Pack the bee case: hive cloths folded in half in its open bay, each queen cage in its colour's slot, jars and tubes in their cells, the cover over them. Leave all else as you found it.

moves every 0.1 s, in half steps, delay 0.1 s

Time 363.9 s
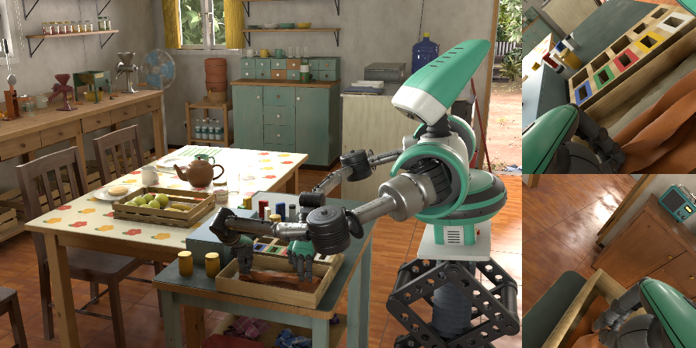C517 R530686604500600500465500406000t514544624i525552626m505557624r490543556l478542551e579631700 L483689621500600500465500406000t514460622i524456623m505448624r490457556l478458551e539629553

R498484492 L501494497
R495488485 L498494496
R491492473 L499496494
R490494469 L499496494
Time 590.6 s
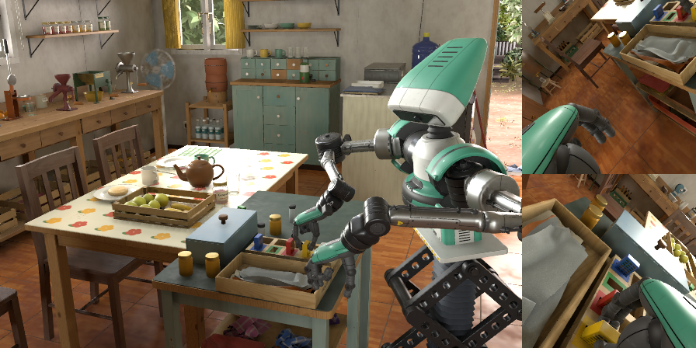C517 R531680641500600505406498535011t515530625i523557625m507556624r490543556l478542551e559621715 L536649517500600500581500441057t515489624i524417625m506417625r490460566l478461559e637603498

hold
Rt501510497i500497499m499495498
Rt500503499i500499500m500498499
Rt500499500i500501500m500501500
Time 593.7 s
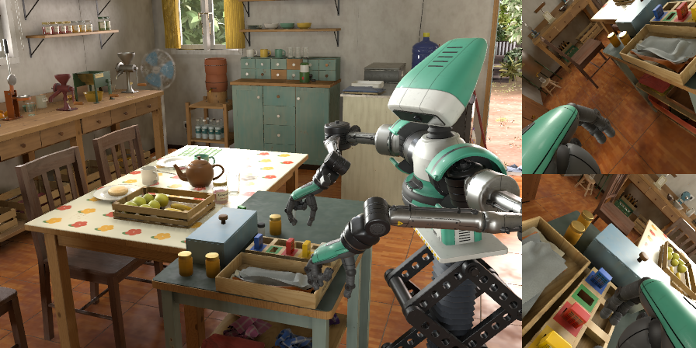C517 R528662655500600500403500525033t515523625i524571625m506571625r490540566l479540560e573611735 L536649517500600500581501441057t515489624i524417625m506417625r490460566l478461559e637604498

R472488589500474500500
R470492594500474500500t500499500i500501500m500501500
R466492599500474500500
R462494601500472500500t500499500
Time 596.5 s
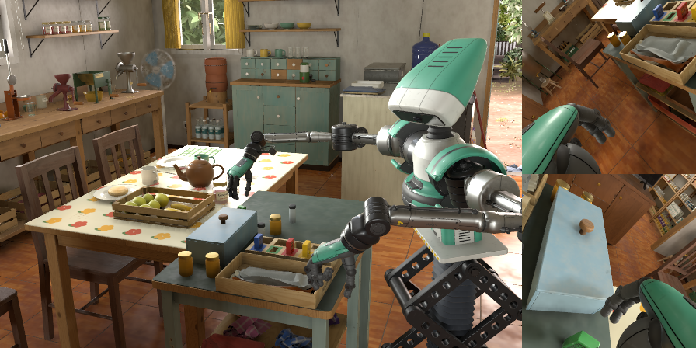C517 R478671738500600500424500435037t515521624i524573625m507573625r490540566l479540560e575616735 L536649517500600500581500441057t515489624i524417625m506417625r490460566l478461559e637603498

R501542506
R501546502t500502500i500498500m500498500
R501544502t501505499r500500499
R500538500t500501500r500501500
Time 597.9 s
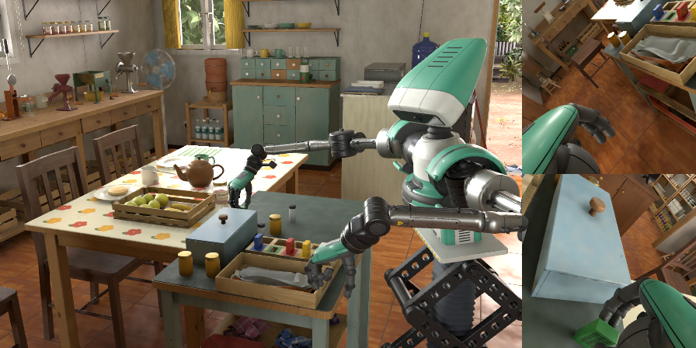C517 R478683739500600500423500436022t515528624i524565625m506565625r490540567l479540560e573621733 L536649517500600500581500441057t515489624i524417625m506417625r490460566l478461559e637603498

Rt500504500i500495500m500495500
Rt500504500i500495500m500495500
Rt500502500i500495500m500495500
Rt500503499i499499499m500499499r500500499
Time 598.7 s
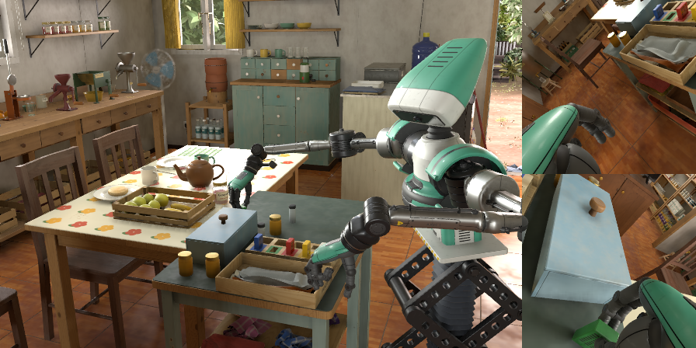C517 R478683739500600500423500436012t515533624i524560625m506560625r490540564l479540558e573621733 L536649517500600500581500441057t515489624i524417625m506417625r490460566l478461559e637603498

Rt501511497r500500497l501501498
Rr500500497l501501498
Rr500500497l501501498
Rr500500497l500500498
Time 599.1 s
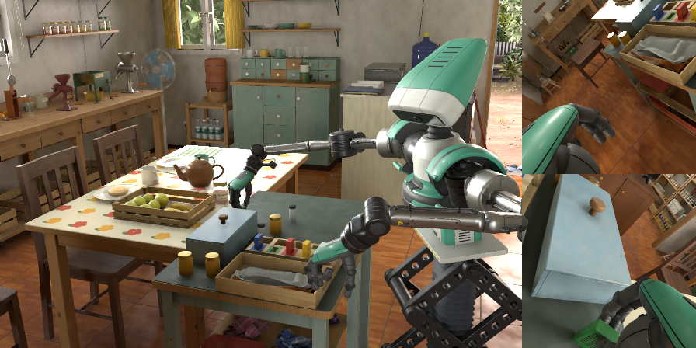C517 R478683739500600500423500436012t515533624i524560625m506560625r490540561l479540555e573621733 L536649517500600500581500441057t515489624i524417625m506417625r490460566l478461559e637603498

hold
Rr500501497l500500498
R502490499
R502482499
R500472500r499501499l500501499
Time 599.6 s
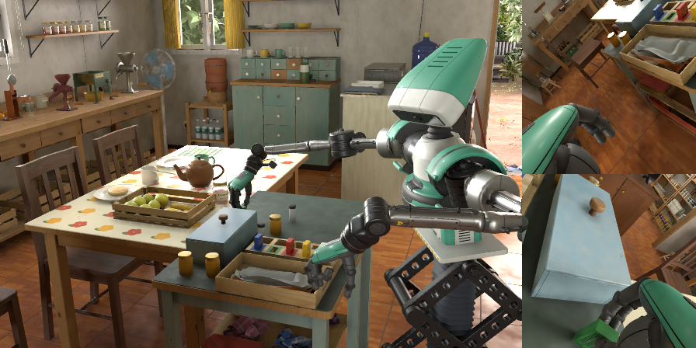C517 R479682739500600500423500436012t515533624i524560625m506560625r491541557l479541552e574620734 L536649517500600500581500441057t515489624i524417625m506417625r490460566l478461559e637603498

R499466498
R502458499500502500500e511476513
R506450499500504500500r500502499l500500499
R515434499500508500500
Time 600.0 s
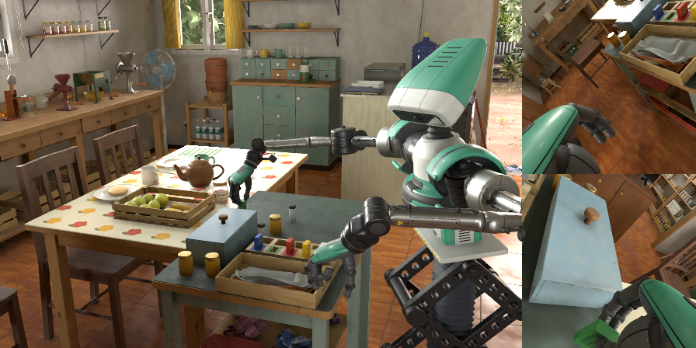C517 R479675739500600500423500437012t515533624i524560625m506560625r490542556l478542552e576616736 L536649517500600500581500441057t515489624i524417625m506417625r490460566l478461559e637604498

R522426496500510500500
R526434490500514500500
R526452481499516498500
R533470466499524498500
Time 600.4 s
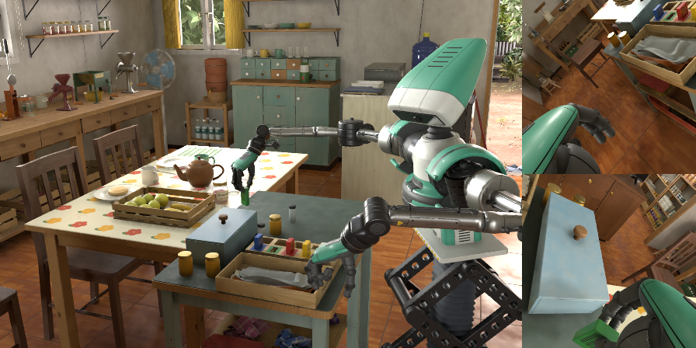C517 R483662737500600500418500443012t515533624i524560625m506560625r490543556l478541551e585612743 L536648517500600500581500441057t515489624i524417625m506417625r490460566l478461559e637604498

R540480450500532500500
R551484431500536500500
R556486418498536501500
R556490409498536501500
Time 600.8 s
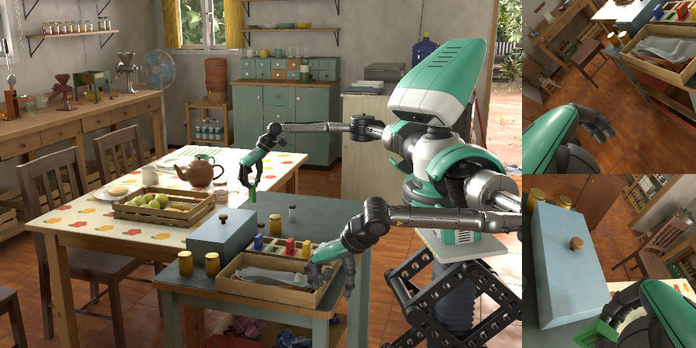C517 R492657726500600501407500463012t515533624i524560625m506560625r490543556l478541551e598610750 L536649517500600500581500441057t515489624i524417625m506417625r490460566l478461559e637604498

R554492405498536501500
R550496405499536498500
R543498406499534498500t500512496
R533502399499532498500e471494492
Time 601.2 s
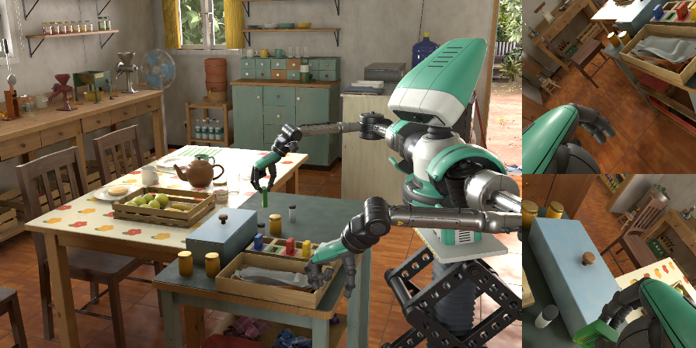C517 R502656707500600500401500487012t515533624i524560625m506560625r490543556l478541551e601609751 L536649517500600500581500441057t515489624i524417625m506417625r490460566l478461559e637604498

R528504393500530500500e452492483
R523508387500530500500
R518510387497530499500
R512510392497528499500
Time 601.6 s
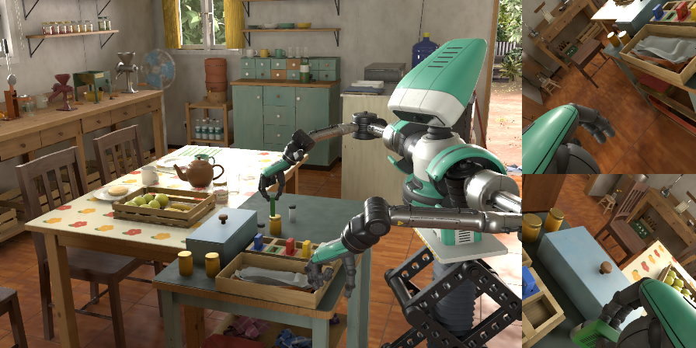C517 R508657685500600501400500508011t514533624i523560625m506560625r490543556l478541551e588609745 L536649517500600500581500441057t515489624i524417625m506417625r490460566l478461559e637604498

R509512400500528500500
R505512413500526500500e421498438
R500514427500524500500
R496516442500518500500
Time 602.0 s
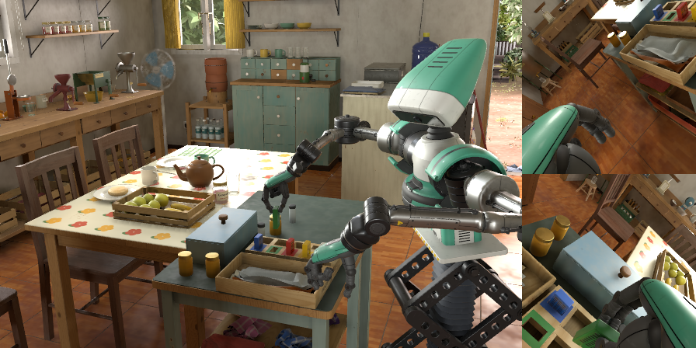C517 R509660665500600500404500527011t514533624i523560625m506560625r490543556l478541551e572609733 L536648517500600500581500441057t515489624i524417625m506417625r490460566l478461559e637603498

R497520453500510500500
R494518461500506500500
R494522465500504500500
R493524472500504500500
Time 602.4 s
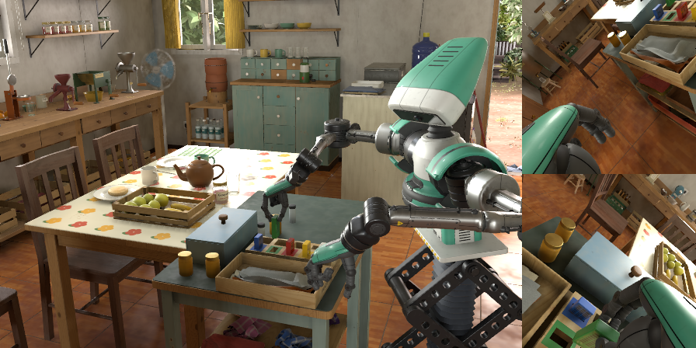C517 R508664655500600501406500535011t514533624i523560625m506560625r490543556l478541551e565611725 L536649517500600500581500441057t515489624i524417625m506417625r490460566l478461559e637603498

R492522479498504501500
R494512487
hold
R500500500
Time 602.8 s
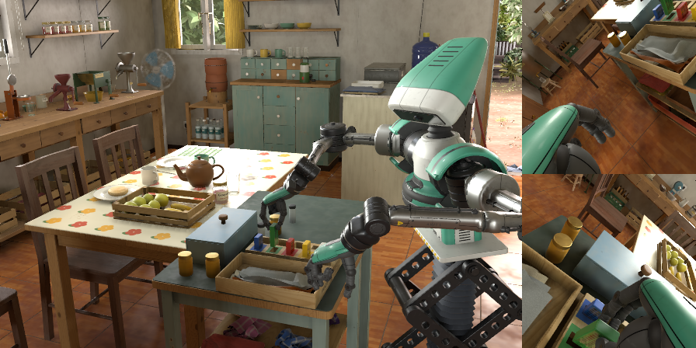C517 R507668652500600500407500537011t514533624i523560625m506560625r490543556l478541551e563613722 L536649517500600500581500441057t515489624i524417625m506417625r490460566l478461559e637603498

hold
hold
R502504499501500502500
R503508501502502504500
R504512500502502504500e496498497
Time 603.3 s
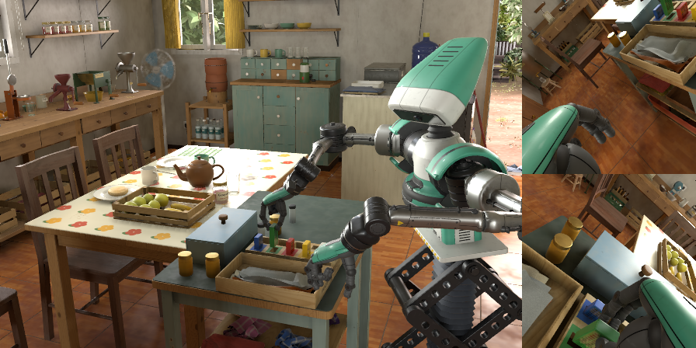C517 R507668652499600500407499537011t514533624i523560625m506560625r490543556l478541551e563613722 L536649517500600500581500441057t515489624i524417625m506417625r490460566l478461559e637603498

R503512501502502504500
R502514499
R500512500501500502500
R500512500
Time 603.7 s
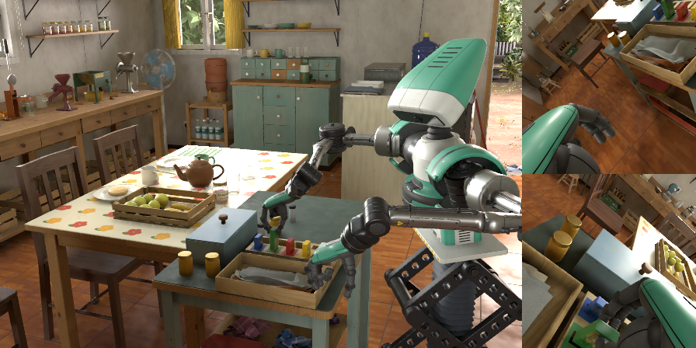C517 R507671652497600501408497538011t514533624i523560625m506560625r490543556l478541551e562613722 L536648517500600500581501441057t515489624i524417625m506417625r490460566l478461559e637604498

R501512502
R500512500
R500510500
hold
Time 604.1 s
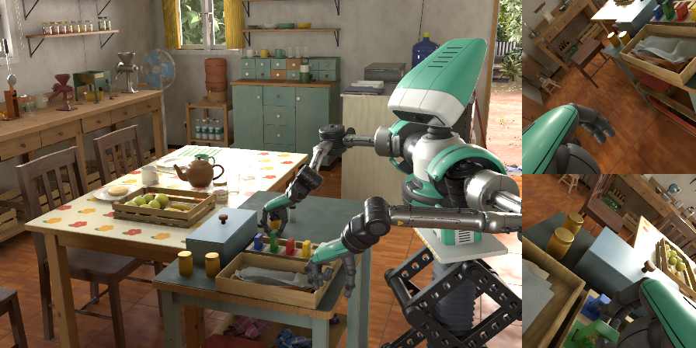C517 R507674652497600501407496538011t514533624i523560625m506560625r490543556l478541551e562615721 L536649517500600500581500441057t515489624i524417625m506417625r490460566l478461559e637604498

hold
hold
R500508500
R500516500
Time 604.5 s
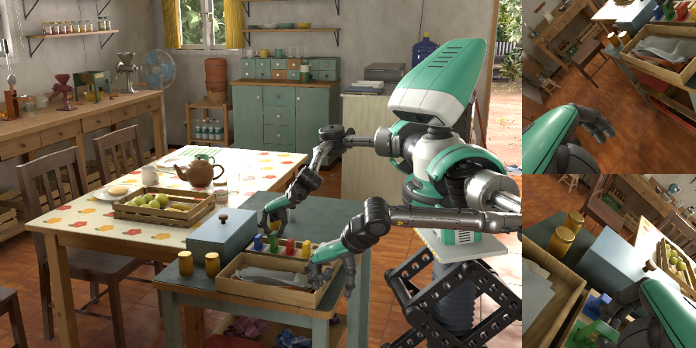C517 R507674652496600501407496538011t514533624i523560625m506560625r490543556l478541551e562615721 L536649517500600500581500441057t515489624i524417625m506417625r490460566l478461559e637604498

R500522500
R500524500
R500524500
R501520502
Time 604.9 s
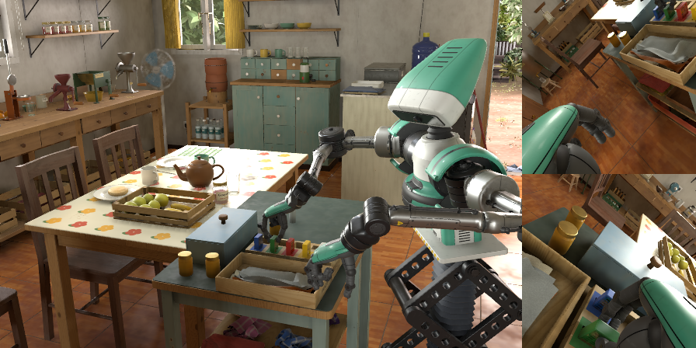C517 R507679652496600501408496538011t514534624i523560625m506560625r490543556l478541551e562617721 L536649517500600500581500441057t515489624i524417625m506417625r490460566l478461559e637604498

R503516501
hold
R500506500
hold
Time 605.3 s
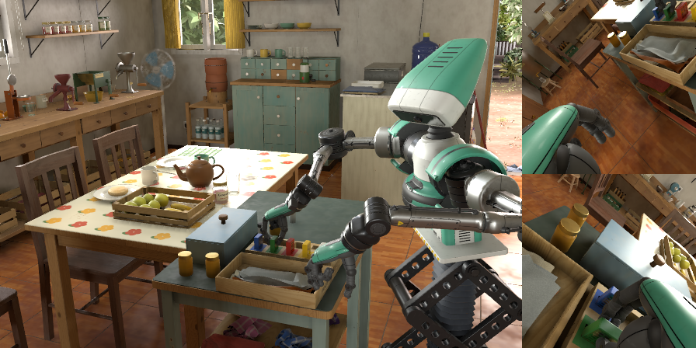C517 R507680651496600501407496538011t514533624i523560625m506560625r490543556l478541551e562618721 L536649517500600500581500441057t515489624i524417625m506417625r490460566l478461559e637604498

hold
Rt502511497i499493498m500494498
Rt501508498i499495499m500496499
Rt500503499i500498499m500498499
Rt499500500i500501500m499500500
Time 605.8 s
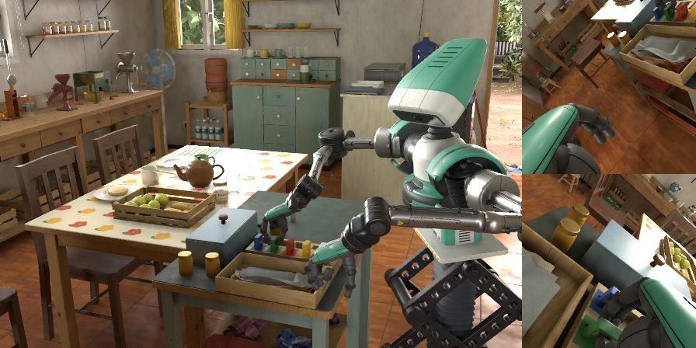C517 R507681651496600501407496538012t514532624i524560625m506560625r490543556l478541551e562618721 L536649517500600500581501441057t515489624i524417625m506417625r490460566l478461559e637604498

Rt500499500m500501500
Rt500499500i500502500m500502500
Rt500498500i500502500m500502500
Ri500502500
Rt500499500m500502500
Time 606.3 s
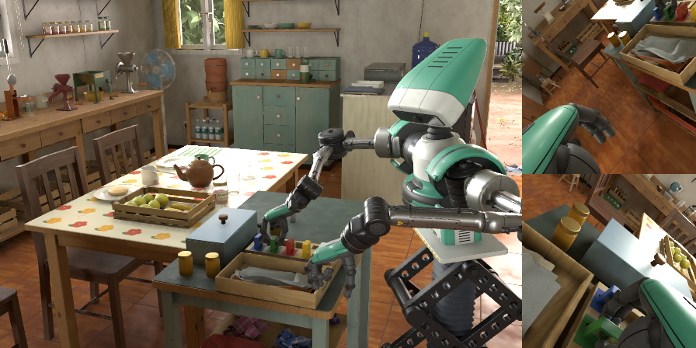C517 R507681652497600501407496538017t514530624i524563625m506562625r490543556l478541551e562618721 L536649517500600500581500441057t515489624i524417625m506417625r490460566l478461559e637604498

Rt501498500i500503500m500503500r500499502l500499501
Rt501496500i500505500m500505500r500498506l501498505
Rr500498504
Rr500498507
Rl500501503
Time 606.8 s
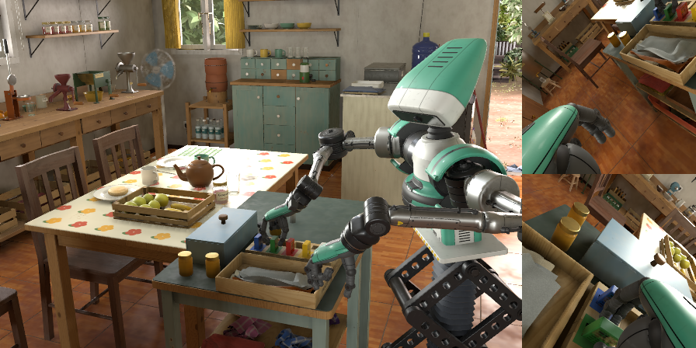C517 R507681652496600501407496538026t515527624i524567625m506567625r490541560l479539555e562618721 L536649517500600500581500441057t515489624i524417625m506417625r490460566l478461559e637604498

Rr500499505l500500503
Rr500500502
Rr500500501
Rl500500501
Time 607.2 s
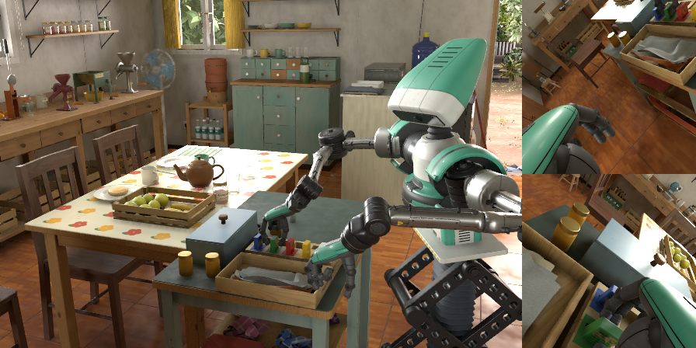C517 R507681652496600501407496538026t515526624i524568625m506568625r490540566l478539558e562618721 L536649517500600500581500441057t515489624i524417625m506417625r490460566l478461559e637604498

R500496500
R500484500
R500468500t500499500m501501500
R501458502e501480502
R502454504t500496500i500503500m500504500e503476505
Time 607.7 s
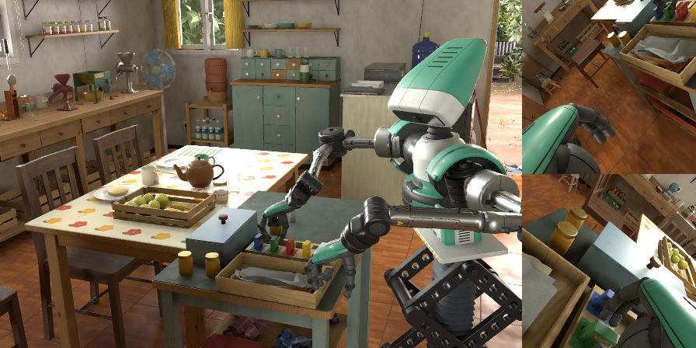C517 R507676652497600501407496538027t515526624i524568625m506568625r490540566l478539559e562616721 L536649517500600500581500441057t515489624i524417625m506417625r490460566l478461559e637603498

R503450525499502498500i500504500m500504500e513474523
R506452548497504495500m500503500e525476539
R504460569497504495500t500495500i500505500m500504500
R503472576498504496500t501497500i500503500
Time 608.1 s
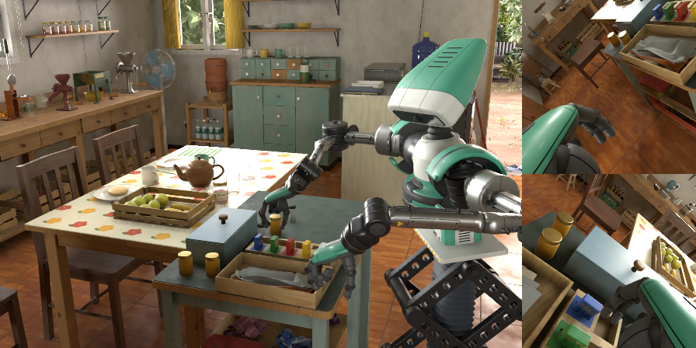C517 R508666660499600500408499540036t514522624i524572625m506572625r490540566l478539559e567611728 L536649517500600500581500441057t515489624i524417625m506417625r490460566l478461559e637604498

R506486581501504497500t501494500i500505500m500505500
R505492584499506498500t500497500i500502500m500502500
R502496586500506500500t500495500i500505500m500505500
R500496587500506500500t500498500i500502500m500502500e559494545
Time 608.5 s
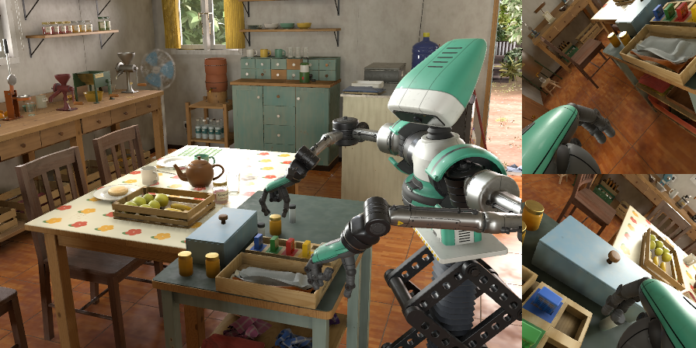C517 R509664677500600500410500543045t515517624i524577625m506577625r490540566l478539559e579611739 L536649517500600500581501441057t515489624i524417625m506417625r490460566l478461559e637604498

R502498586502506499500t500495500i500505500m500505500e557492539
R503498583502506499500t500498500i500502500m500502500
R503500576500506500500t500494500i500506500m500505500
R502498568t500498500i500502500m500502500
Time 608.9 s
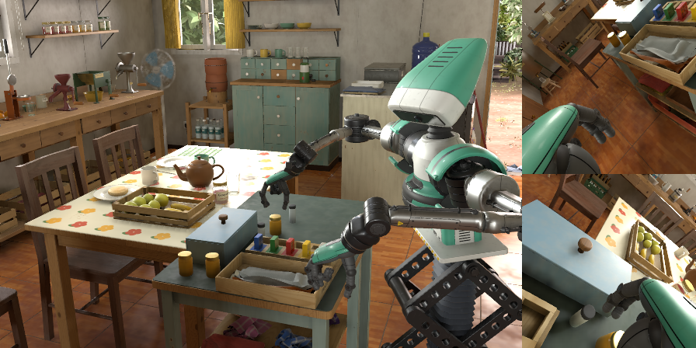C517 R509664694500600500412500547053t515513624i524581625m506581625r490540566l478539559e590610746 L536649517500600500581500441057t515489624i524417625m506417625r490460566l478461559e637604498

R502502559500502500500t500496500i500504500m500504500
R503508552i500501500m500502500
R504516545t500497500i500503500m500503500
R504522540
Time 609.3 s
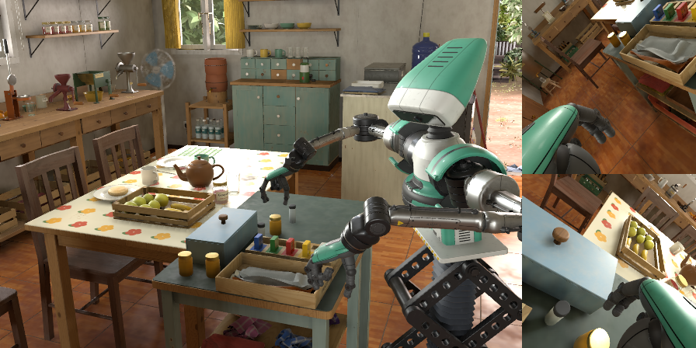C517 R510665706500600500412500547061t515509624i524584625m506585625r490540566l478539559e598610750 L536649517500600500581501441057t515489624i524417625m506417625r490460566l478461559e637603498

R504524536t500498500i500502500m500502500
R503522530
R502514517
R501506506
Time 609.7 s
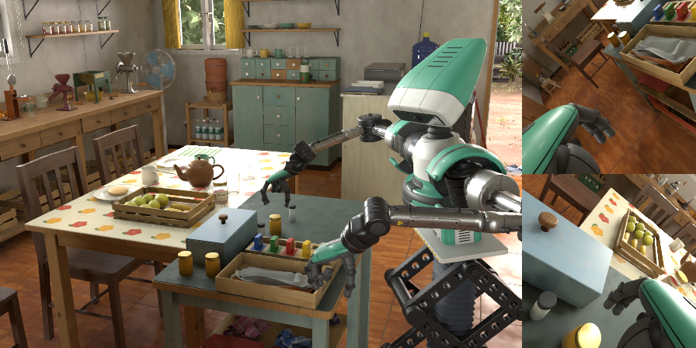C517 R511670712500600500412500547064t515507624i524586625m506587625r490540566l478539559e602611751 L536649517500600500581500441057t515489624i524417625m506417625r490460566l478461559e637603498

hold
hold
R497514499t500502500i500499500
R495530498i500498500m500498500
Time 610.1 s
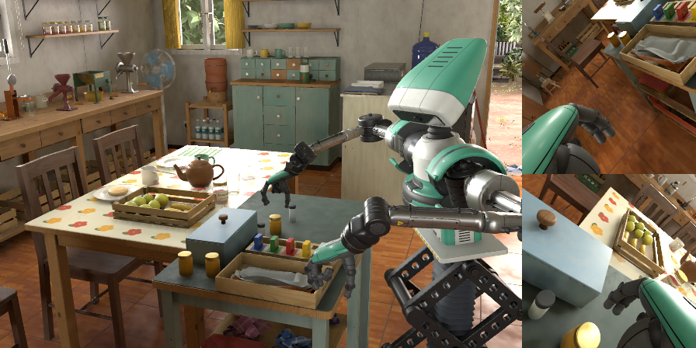C517 R511671712500600500412500547064t515507624i524586625m506587625r490540566l478539559e601611751 L536649517500600500581501441057t515489624i524417625m506417625r490460566l478461559e637603498

R496542497t500506500i500497500
R497542499t500501500i500499500
R500542500
R500536500
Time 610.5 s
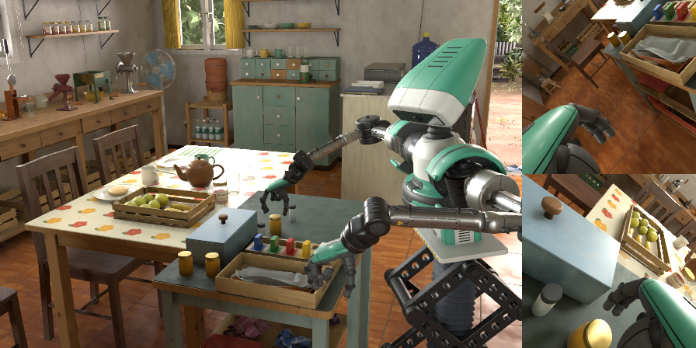C517 R510679711500600500412500547059t515510624i524584625m506585625r490540566l478539559e599613750 L536649517500600500581500441057t515489624i524417625m506417625r490460566l478461559e637603498

R500522500
R500508500
hold
hold
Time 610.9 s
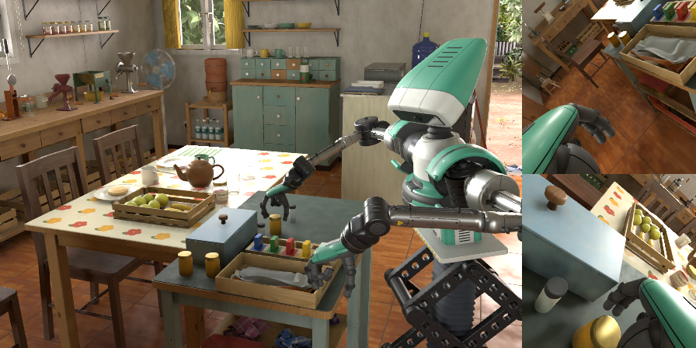C517 R510682711500600500412500547060t515510624i524584625m506585625r490540566l478539559e599614750 L536649517500600500581500441057t515489624i524417625m506417625r490460566l478461559e637603498

Rt500503500i500497500m500497500
Rt500505500i500495500m500495500
Rt500505500i500495500m500495500
Rt500505500i500495500m500495500
Rt500504500i500495500m500495500
Rt500504500i500495500m500495500
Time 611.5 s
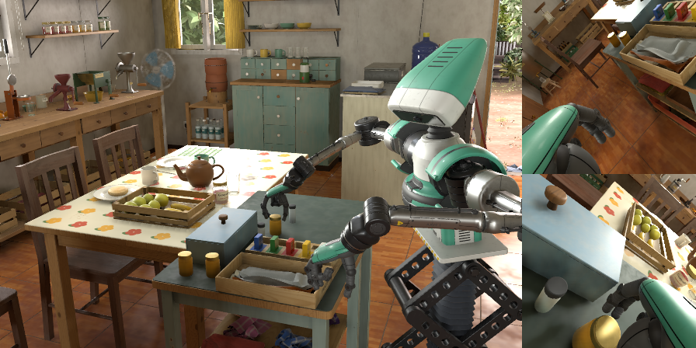C517 R510682711500600500412500547048t515515624i524578625m506579625r490540566l478539559e599614750 L536649517500600500581500441057t515489624i524417625m506417625r490460566l478461559e637603498

Rt500504500i500495500m500495500
Ri500495500m500495500
Rt500503500i500495500m500501500
Rt500503500i500495500m500502500
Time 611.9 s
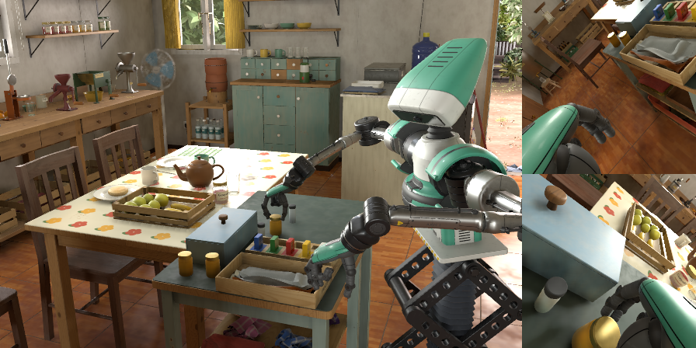C517 R510682711500600500412500547038t515519624i524572625m506573625r490540566l478539559e599614750 L536649517500600500581500441057t515489624i524417625m506417625r490460566l478461559e637603498

Rt500499500i500498500
Rt500504499m500496499
Rt501508499i499496499m500493499r500500497l501500498
Rt501510499m500493499
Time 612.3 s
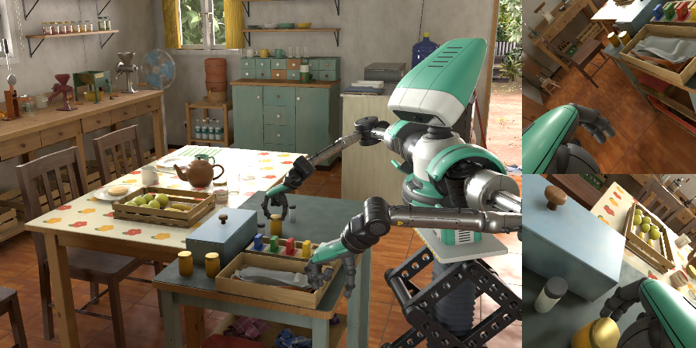C517 R510682711500600500412500547037t515520624i524571626m506574625r490540566l478539559e599614750 L536649517500600500581500441057t515489624i524417625m506417625r490460566l478461559e637603498

Rt501510499i499495499r500500497l501501497
Rt501511498r500500497
Rt501512498i499493499m500493499r500500497l500500498
Rr500500497l500500498
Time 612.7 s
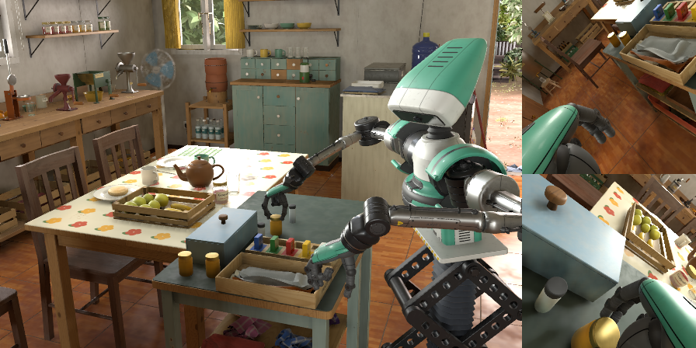C517 R510682711500600500412500547035t515521624i524570625m506572625r490540561l479540556e599614750 L536649517500600500581500441057t515489624i524417625m506417625r490460566l478461559e637603498

Rt500512498m500493498r500500497l500500498
hold
Rr500501498l500501498
R500498500
R502490499
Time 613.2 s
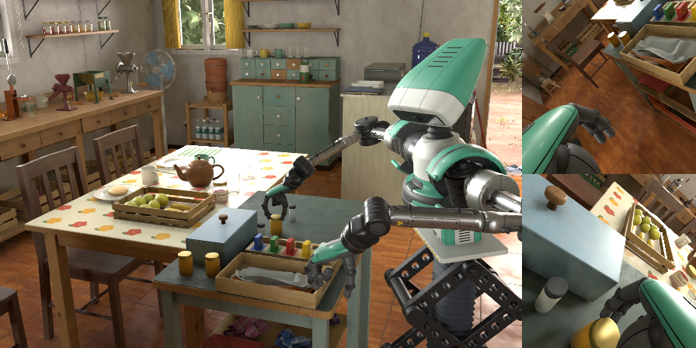C517 R510682711500600500412500547035t515521624i523569626m507572625r490540558l478541553e599614750 L536649517500600500581500441057t515489624i524417625m506417625r490460566l478461559e637603498

R502480499r499501499l500501498
R500470500
R499462498
R501452493t500514497r500501499
